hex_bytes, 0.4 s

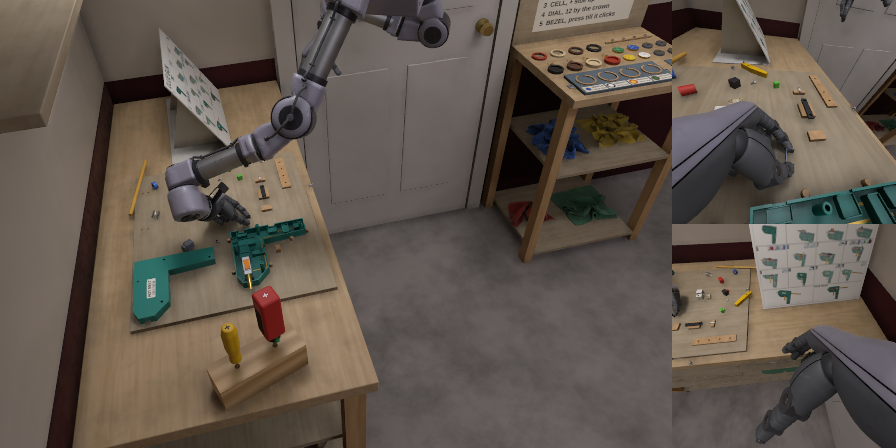R -76 796 1529, 25 82 -51, -91 39 17, 96, tips 15 -12 123, 26 105 124, 5 106 125, -16 106 122, -40 102 103. L -280 960 1067, 64 76 11, 36 -17 -92, 5, tips 12 -33 123, 22 -62 125, 5 -44 68, -11 -40 60, -27 -37 55. Base. Camera 1846, -2 68 73, 100 4 0

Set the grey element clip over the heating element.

80080080080080080000080080080080080080080080080080080080080080080083A8147B4800800800FFF8008008008008008008007FF7DA7FE7ED7DB8007F37E8800800800
